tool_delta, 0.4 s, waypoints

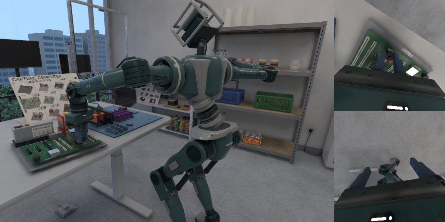R 475 246 1465, -1 100 0, 91 1 -40, 110. L -351 351 753, 0 100 0, -30 0 -95, 22. Base. Camera 413, 1 28 96, 100 -3 0

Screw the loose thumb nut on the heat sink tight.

R500500500 L500501500500500465510 B500500500
